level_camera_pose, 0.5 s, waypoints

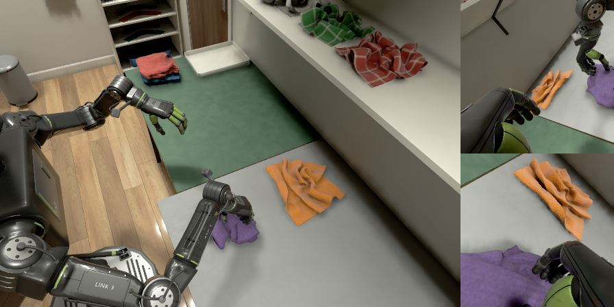R 12 937 516, -19 98 -10, 87 21 45, 44, tips 15 17 124, 21 76 125, 4 77 125, -13 77 122, -28 79 109. L -205 775 770, 32 94 -8, -92 33 21, 67, tips 15 -6 124, 21 -87 125, 4 -87 125, -13 -88 122, -28 -90 109. Base. Camera 1803, 0 76 65, 100 0 0
R503734379481598490587521545044t500500500i500500500m500500500r500500500l500500500 L449694442532594492408533521067t500500500i500500500m500500500r500500500l500500500 B500500500

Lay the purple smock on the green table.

R503735379481598490587521545035t500505500i500495500m500495500r500495500l500496500 L449693442532594492408533521066m500499500
